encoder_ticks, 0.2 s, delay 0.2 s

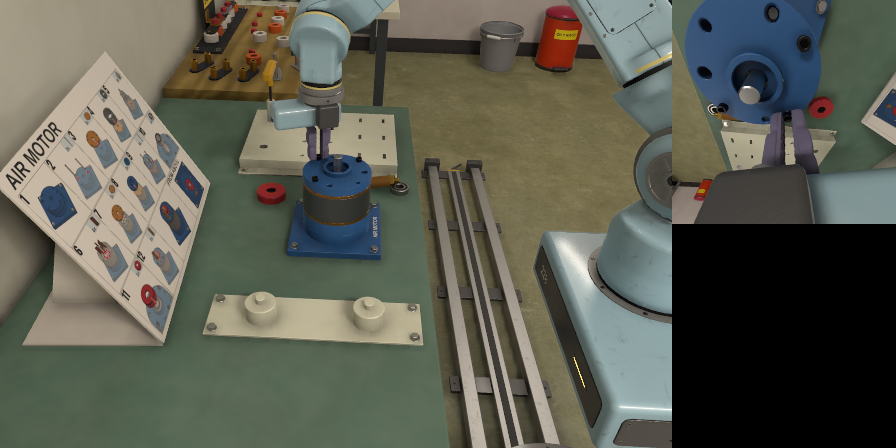R joints 53 44 40 103 -53 55 -120, 523 -226 113, 0 0 -100, 93 36 0, 8. Torso joints 585. Base. Camera 463 624 574, 3 -81 -58, -100 -5 2
2650,2554,2503,3216,1449,2672,687,8,585,0,0,2048

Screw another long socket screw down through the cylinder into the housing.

2567,2516,2379,3221,1579,2619,1199,0,585,0,0,2048
